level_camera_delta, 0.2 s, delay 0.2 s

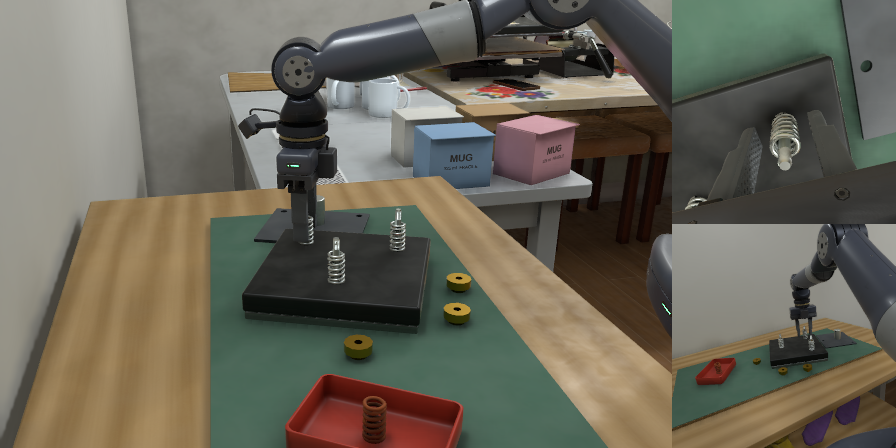R -46 370 923, 1 100 1, 18 -1 98, 42. Base. Camera 444, 0 37 93, 100 0 0

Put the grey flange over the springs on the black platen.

R501457501500500500500 B500500500
